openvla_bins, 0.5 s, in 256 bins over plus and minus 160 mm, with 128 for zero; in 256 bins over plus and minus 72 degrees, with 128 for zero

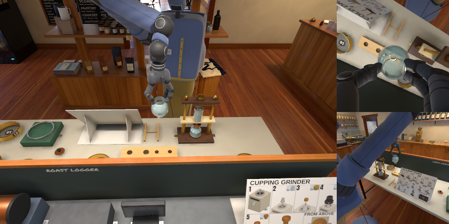R -46 -65 957, -1 76 65, 90 -28 35, 44, tips 0 -34 176, 15 33 178, -15 33 178. Base. Camera 1763, 1 -76 -65

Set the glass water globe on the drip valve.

211 57 111 128 128 128 50 128 128 128 128 128 128 128 128 128 128 128 128
